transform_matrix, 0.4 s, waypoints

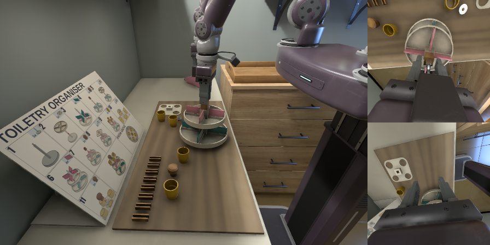R 396 -308 204, 0 0 -100, -100 0 0, 50. L 390 -74 179, 1 0 -100, -29 -96 -1, 36. Base. Camera 437 529 449, 5 -85 -52, -100 -4 -2
right matrix: 0.001 -1.000 -0.004 0.396 -1.000 -0.001 0.004 -0.308 -0.004 0.004 -1.000 0.204; gripper: 0.050
left matrix: 0.956 -0.292 0.006 0.390 -0.292 -0.956 0.004 -0.074 0.005 -0.005 -1.000 0.179; gripper: 0.036
base: 0.000 0.000 0.000

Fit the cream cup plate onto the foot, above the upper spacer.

right matrix: 0.001 -1.000 -0.002 0.459 -1.000 -0.001 0.003 -0.308 -0.003 0.002 -1.000 0.163
left matrix: 0.954 -0.301 0.007 0.391 -0.301 -0.954 0.004 -0.034 0.005 -0.006 -1.000 0.245
